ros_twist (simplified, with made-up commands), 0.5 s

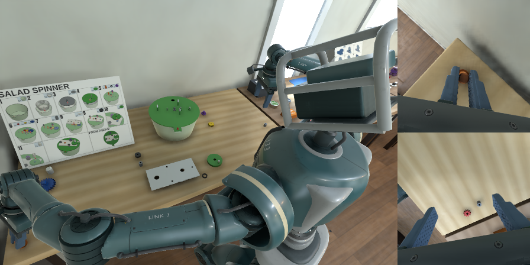R 360 -293 203, 0 0 -100, 87 -50 0, 87. L 447 680 28, -12 40 -91, 96 28 -1, 16. Base. Camera -19 471 695, 52 -52 -68, -65 -75 9

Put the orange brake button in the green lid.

right_twist: {linear: {x: 0.000, y: 0.000, z: 0.000}, angular: {x: 0.00, y: 0.00, z: 0.00}}
right_gripper: {position: 0.087}
left_twist: {linear: {x: 0.006, y: -0.020, z: 0.037}, angular: {x: 0.00, y: 0.00, z: 0.00}}
left_gripper: {position: 0.000}
cmd_vel: {linear: {x: 0.000, y: 0.000}, angular: {z: 0.000}}
